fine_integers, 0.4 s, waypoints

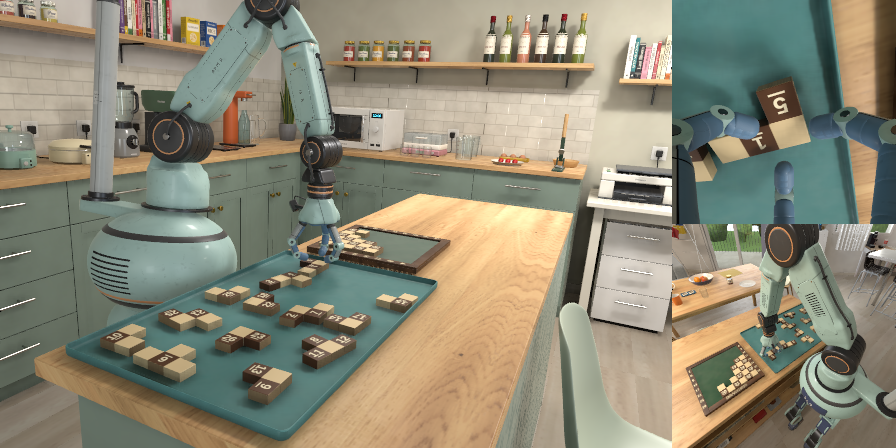R 60 -340 878, 0 -1 -100, 68 -73 1, 46, tips 0 -31 133, 27 16 133, -27 16 132. Base. Camera -940 -890 1245, 87 44 -24, 46 -89 5
5956,-33962,87791,29162,11439,-99,4632,0,-3123,13262,2696,1570,13283,-2683,1565,13233,0,0,0

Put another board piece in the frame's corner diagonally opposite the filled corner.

5999,-34076,86575,29152,11451,-96,4672,0,-3202,13240,2691,1557,13292,-2695,1565,13224,-5,-2,0
